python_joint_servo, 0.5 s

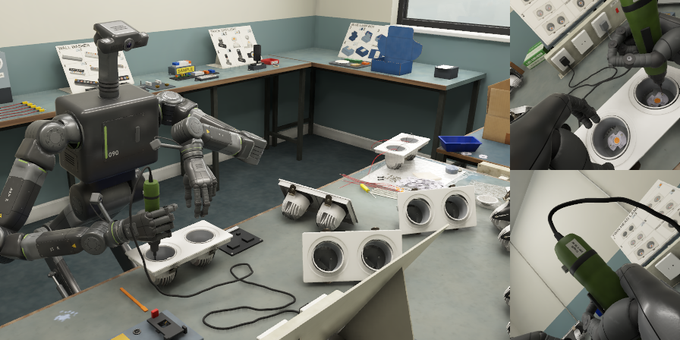R joints 18 41 -25 115 43 7 79, 507 -123 972, 30 94 16, 87 -34 35, 0, tips 20 35 120, 19 45 118, 6 45 79, -10 40 76, -24 40 70. L joints 77 20 -64 117 47 -97 66, 456 -19 920, -2 -9 -100, -96 28 0, 57, tips 15 -10 125, 23 -82 125, 6 -83 125, -10 -40 66, -21 -39 60. Torso joints 211. Base. Camera 1492 -877 1572, -63 68 -37, 73 69 1
right.servo_j([0.317, 0.724, -0.443, 2.007, 0.750, 0.129, 1.373])
right.gripper.move(0.000)
right.move_thumb(0.020, 0.035, 0.120)
right.move_index(0.019, 0.045, 0.118)
right.move_middle(0.006, 0.045, 0.079)
right.move_ring(-0.010, 0.040, 0.076)
right.move_little(-0.024, 0.040, 0.070)
left.servo_j([1.351, 0.349, -1.109, 2.036, 0.813, -1.692, 1.148])
left.gripper.move(0.057)
left.move_thumb(0.015, -0.010, 0.125)
left.move_index(0.023, -0.082, 0.125)
left.move_middle(0.006, -0.083, 0.125)
left.move_ring(-0.010, -0.040, 0.066)
left.move_little(-0.021, -0.039, 0.060)
torso.move(0.211)
base.move(0.000, 0.000, 0.000)

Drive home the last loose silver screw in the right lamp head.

right.servo_j([0.312, 0.723, -0.444, 2.010, 0.747, 0.124, 1.368])
right.move_thumb(0.021, 0.059, 0.111)
right.move_index(0.020, 0.036, 0.113)
right.move_middle(0.006, 0.044, 0.074)
right.move_ring(-0.010, 0.040, 0.066)
right.move_little(-0.021, 0.039, 0.060)
left.gripper.move(0.058)
left.move_index(0.023, -0.083, 0.125)
left.move_middle(0.006, -0.082, 0.125)
